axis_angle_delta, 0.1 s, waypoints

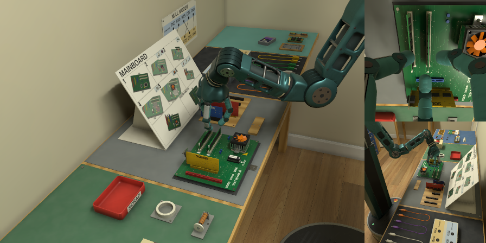R 436 236 100, 3 0 -100, -97 25 -3, 33, tips 0 -25 153, 21 12 153, -21 12 153. Base. Camera -145 998 723, 57 -61 -54, -76 -65 -7

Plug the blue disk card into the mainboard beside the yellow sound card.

position: 4.6 -8.1 0.1; rotation: -0.19 -0.98 0.00 1.5; gripper: 3.3; thumb: 0.0 0.0 0.0; index: 0.0 0.0 0.0; middle: 0.0 0.0 0.0
base: 0.0 0.0 0.0
